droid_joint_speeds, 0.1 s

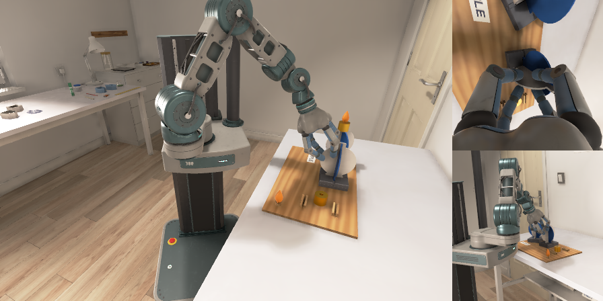R joints 8 -118 26 111 25 21 81, 197 442 119, 26 43 -86, 91 18 37, 29, tips 0 -24 158, 24 0 158, 0 24 158, -24 0 158. Torso joints 574. Base. Camera 846 27 503, -88 10 -47, 12 99 -1

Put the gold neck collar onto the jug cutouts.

[0.02, -0.08, -0.14, 0.06, 0.04, 0.09, 0.00, 0.79, 0.000, -0.060, 0.000, 0.061, 0.000, 0.000, 0.000, 0.058, -0.007, -0.057, 0.000, 0.002, 0.001, 0.000, 0.000, 0.00]
